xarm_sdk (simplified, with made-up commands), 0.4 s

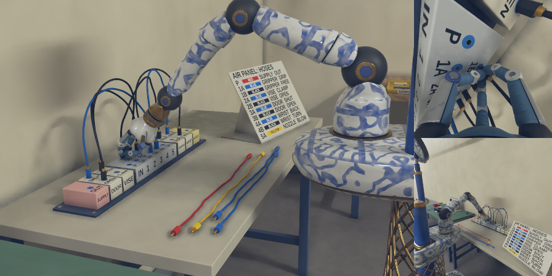R 767 -35 78, 67 -8 -73, 73 -9 68, 1, tips 0 -3 140, 11 2 145, -11 3 144. Base. Camera 110 1279 530, 27 -92 -27, -96 -27 -3
arm.set_servo_cartesian([766.7, -34.7, 77.9, 137.2, 0.1, 83.0])
arm.set_gripper_position(7)
arm.move_thumb(0.0, -3.1, 140.2)
arm.move_index(11.3, 2.2, 144.6)
arm.move_middle(-10.7, 2.9, 144.3)
base.move(0.0, 0.0, 0.0)

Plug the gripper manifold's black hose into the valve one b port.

arm.set_servo_cartesian([765.0, -34.3, 66.9, 142.2, -0.3, 83.0])
arm.set_gripper_position(122)
arm.move_thumb(0.0, 10.6, 130.5)
arm.move_index(-18.8, -11.2, 119.9)
arm.move_middle(18.6, -10.7, 119.8)
